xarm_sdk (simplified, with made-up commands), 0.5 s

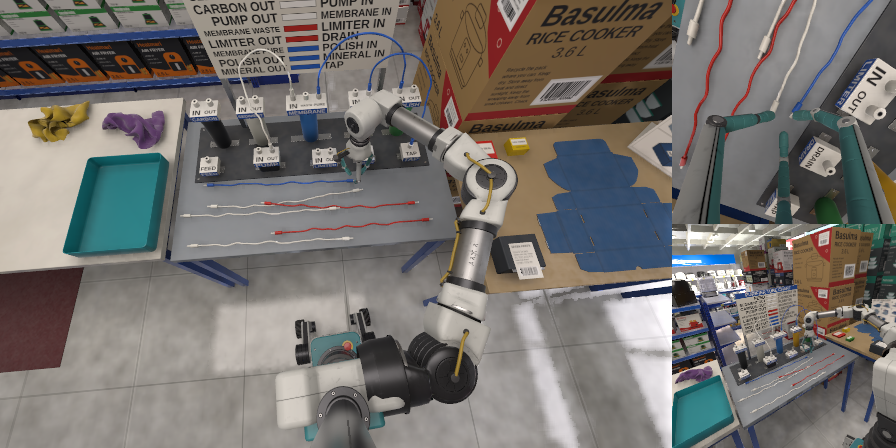R 673 -169 845, -1 0 -100, 99 -11 -1, 31, tips 0 -22 199, 19 11 199, -19 11 200. Base. Camera 160 -17 1735, 35 -5 -93, -16 -99 0
arm.set_servo_cartesian([673.3, -169.2, 845.1, -179.5, -0.1, 83.6])
arm.set_gripper_position(153)
arm.move_thumb(0.0, -22.3, 199.5)
arm.move_index(19.0, 11.0, 199.4)
arm.move_middle(-19.3, 10.7, 199.8)
base.move(0.0, 0.0, 0.0)

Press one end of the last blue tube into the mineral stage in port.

arm.set_servo_cartesian([702.7, -155.5, 770.4, -180.0, -0.1, 82.0])
arm.move_index(18.8, 11.4, 199.4)
arm.move_middle(-19.5, 10.7, 199.9)
base.move(0.1, -0.2, 0.0)
